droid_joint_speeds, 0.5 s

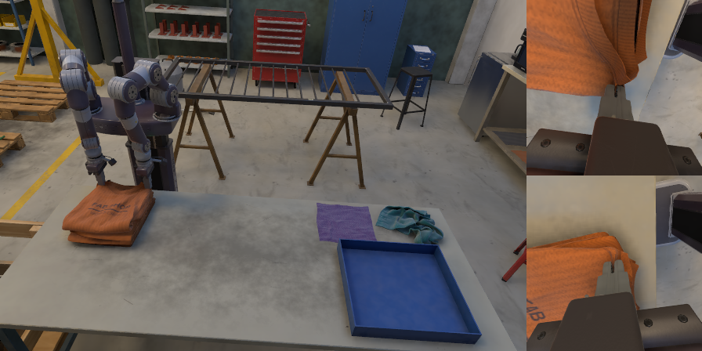R joints -24 23 65 100 -1 -8 115, 261 -98 913, 0 0 -100, -100 -1 0, 2. L joints -18 35 48 113 -1 -17 -71, 260 124 912, 0 0 -100, -100 0 0, 2. Torso joints 868. Base. Camera 1564 687 1952, -81 -1 -58, -5 100 5

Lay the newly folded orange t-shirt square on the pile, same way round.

[-0.07, -0.02, 0.08, 0.05, 0.03, -0.13, 0.04, 0.68, -0.05, 0.01, 0.07, 0.04, 0.00, -0.11, 0.05, 0.68, 0.000, 0.000, 0.000, 0.000]
